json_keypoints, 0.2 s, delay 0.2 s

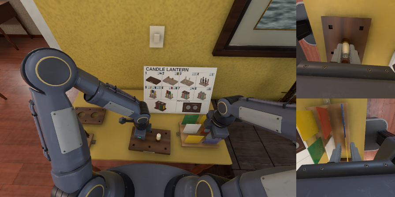R 307 -265 954, 0 0 -100, -100 0 0, 22. L 321 47 873, 0 0 -100, 99 -12 0, 18. Base. Camera 47 3 1528, 62 3 -78, 5 -100 0
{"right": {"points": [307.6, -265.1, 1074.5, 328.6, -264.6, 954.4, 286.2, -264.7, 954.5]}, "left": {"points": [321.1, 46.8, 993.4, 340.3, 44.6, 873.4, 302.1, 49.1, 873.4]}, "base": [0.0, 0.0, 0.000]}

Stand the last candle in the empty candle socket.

{"right": {"points": [307.7, -265.0, 1074.5, 328.7, -264.5, 954.4, 286.3, -264.7, 954.5]}, "left": {"points": [321.1, 47.2, 991.9, 349.0, 44.0, 871.8, 293.2, 50.6, 871.9]}, "base": [0.1, 0.0, 0.000]}
